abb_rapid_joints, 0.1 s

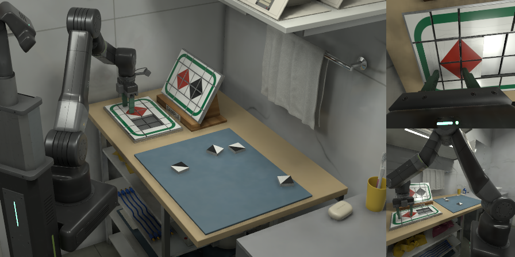R joints -15 44 79 0 57 52, 598 78 28, 0 0 -100, -60 -80 0, 58. Torso joints 347. Base. Camera -1330 -1089 1215, 79 36 -50, 42 -91 2
MoveAbsJ [-15.0,44.3,78.6,0.3,57.2,51.6], vmax, fine, tool0;
g_MoveTo 58.0;
Set_torso [347.4];
Set_base [0.0,0.0,0.0];

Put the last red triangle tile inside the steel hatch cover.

MoveAbsJ [-15.0,44.2,78.6,0.3,57.4,51.6], vmax, fine, tool0;
g_MoveTo 60.8;
